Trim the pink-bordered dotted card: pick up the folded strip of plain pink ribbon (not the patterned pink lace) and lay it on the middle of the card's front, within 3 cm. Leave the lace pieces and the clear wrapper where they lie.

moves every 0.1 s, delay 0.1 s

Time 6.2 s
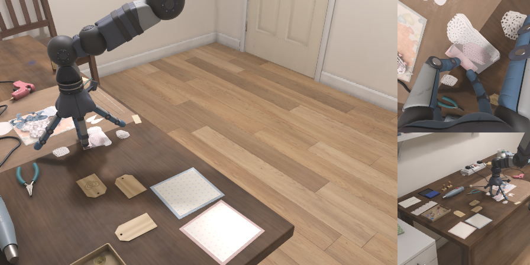C534 R420642456500600500547500412022t500480647i614500630m500519646r386500630e480555474

hold
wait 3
R500501500
hold
R501501500
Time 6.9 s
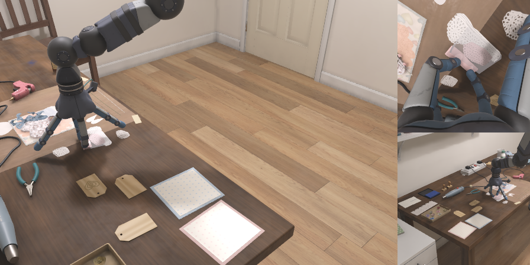C534 R420643456500600500547500411022t500481646i614500630m500519646r386500630e479555474

Rt500503500i501500499m500497500r499500499
R501502500t500504500m500496500
Rt500504500
Rt500504501m500496501
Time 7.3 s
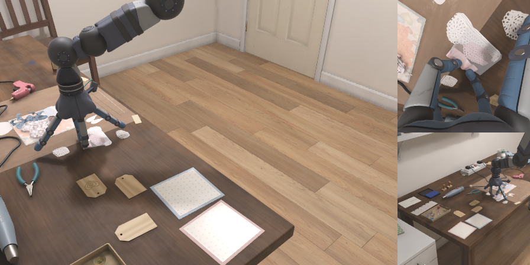C534 R420643456500600500547500412017t500484646i613500630m500517646r387500630e479555474

Rt500503501m500496501
Rt500504501m500496501
Rt500504500m500495500
Rt500505500m500495500
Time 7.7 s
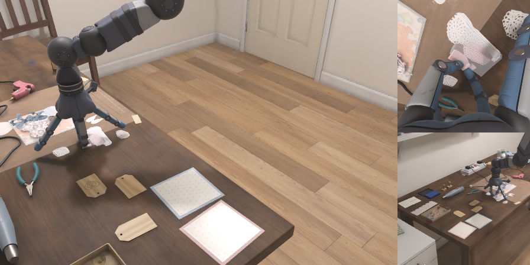C534 R420643456500600500547500412005t500490647i613500631m500511646r387500631e479555474

Rt500505500m500495500
Rt500505500m500495500
Rt500503498m500495498
Rt500510495i499500501m500487493r501500501
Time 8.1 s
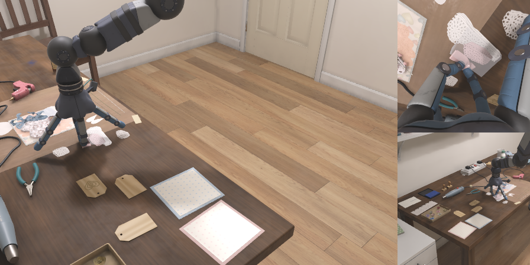C534 R420643456500600500547500412000t500492647i613500631m500508647r387500631e479555474

R501502500t500515491i496500503m500479487r504500503
Rt500516491i493500506m500478487r507500506
Ri493500506r507500506
Ri494500505r506500505
Ri494500504r506500504
Ri496500503r504500503
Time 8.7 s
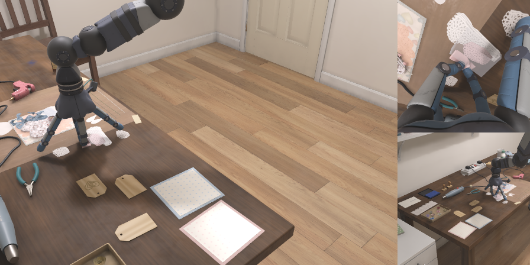C534 R420643456500600500547500412000t500492647i605500637m500508647r395500637e479555474

hold
R499501500i497500502r503500502
R497500499i499500501r501500501
R494499497
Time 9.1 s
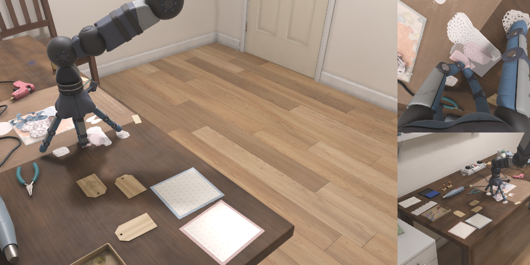C534 R420643456500600500547500412000t500492647i601500640m500508647r399500640e479555474

R491497496
R490492495
R491487496
R493481497
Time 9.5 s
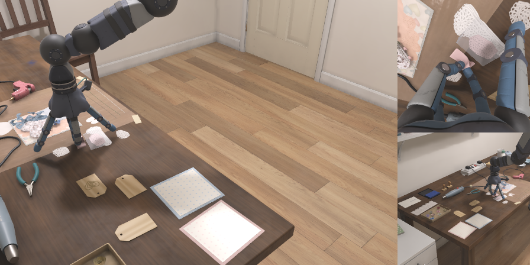C534 R416640454500600500547500412000t500492648i600500641m500508647r400500641e476553473

R496477498
R498478499
R498482500
R499488500
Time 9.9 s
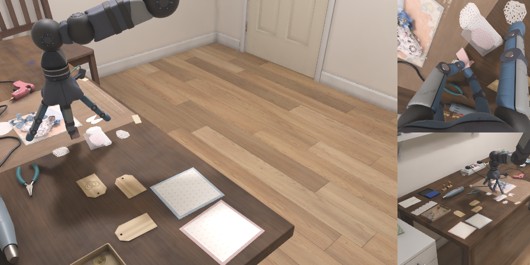C534 R414631454500600500547500412000t500492648i600500641m500508647r400500641e477553473

hold
hold
R500500500
hold
R504500496
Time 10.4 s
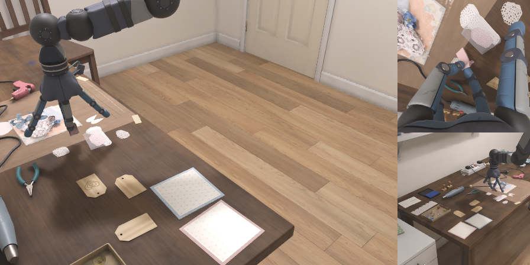C534 R414629454500600500547500411000t500492648i600500641m500508647r400500641e477553473

R510499489
R518498480
R524498471
R530499466
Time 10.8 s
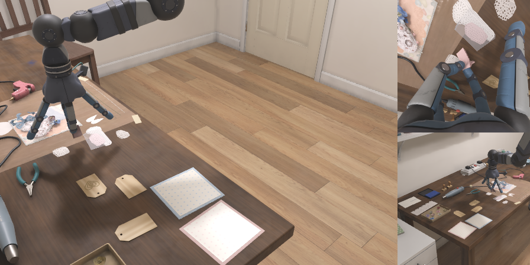C534 R418628449500600500547500411000t500492648i600500641m500508647r400500641e480555471

R533498464
R535498464
R536497464
R537498465
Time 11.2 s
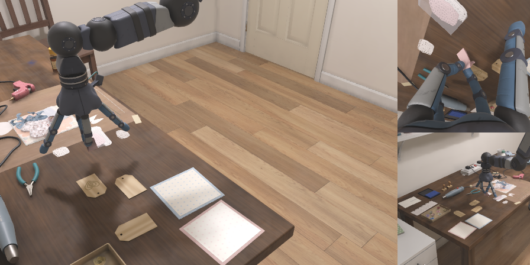C534 R431628435500600500547500411000t500492648i600500641m500508647r400500641e489558468

R537498465
R537499465
R538499466
R539499467
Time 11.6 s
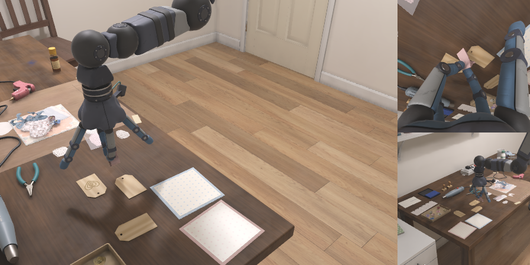C534 R449627418500600501547500411000t500492648i600500641m500508647r400500641e496559466

R539500468
R539500469
R540499469
R541499470
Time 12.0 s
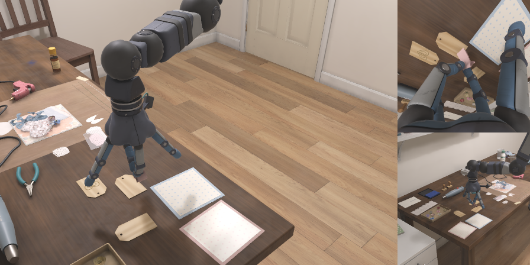C534 R467627404500600501547501411000t500492648i600500641m500508647r400500641e501559461

R542500470
R542501472
R542501473
R540502475
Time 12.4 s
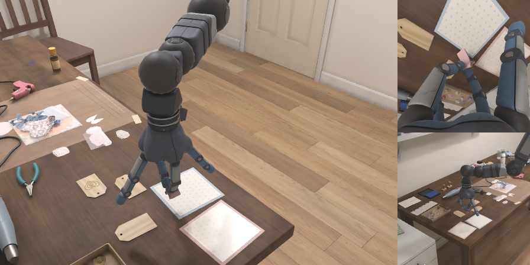C534 R486627391500600501546501411000t500492648i600500641m500508647r400500641e505557454

R538502478
R533504481
R529507484
R523511487
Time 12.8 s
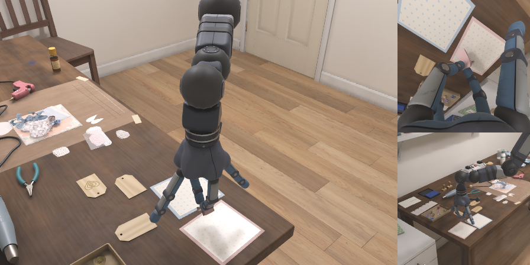C534 R502629381500600501546501411000t500492648i600500641m500508647r400500641e511554446

R515517492
R508519496
R503518498
R500516500
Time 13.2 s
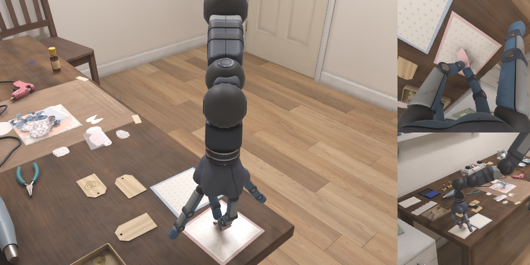C534 R510635378500600501547501411000t500492648i600500641m500508647r400500641e513551440

R499513500
R499509501
R500506500
R500504500
